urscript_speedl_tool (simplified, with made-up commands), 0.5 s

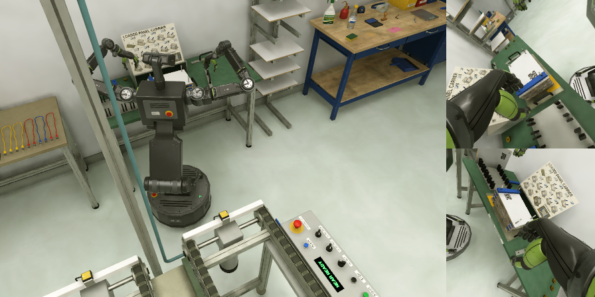R -105 1278 1949, -1 100 1, -88 -1 48, 51, tips 15 14 124, 21 80 126, 4 79 125, -13 80 121, -28 82 109. L -653 1273 1973, 0 100 1, -92 1 -38, 50, tips 15 -14 125, 21 -79 126, 4 -79 126, -13 -80 122, -28 -82 110. Base. Camera 2442, -1 73 68, 100 1 0

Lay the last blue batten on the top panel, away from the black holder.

right: speedl(in_tool([0.001, 0.000, 0.000, 0.00, 0.00, 0.00]), a=5)
right: rq_move(120)
right: set_thumb([0.000, 0.000, 0.000])
right: set_index([0.000, 0.000, 0.000])
right: set_middle([0.000, 0.000, 0.000])
right: set_ring([0.000, 0.000, 0.000])
right: set_little([0.000, 0.000, 0.000])
left: speedl(in_tool([-0.047, 0.018, 0.041, 0.00, 0.00, 0.00]), a=5)
left: rq_move(124)
left: set_thumb([0.000, 0.000, 0.000])
left: set_index([0.000, 0.000, 0.000])
left: set_middle([0.000, 0.000, 0.000])
left: set_ring([0.000, 0.000, 0.000])
left: set_little([0.000, 0.000, 0.000])
set_base([0.000, 0.000, 0.000])
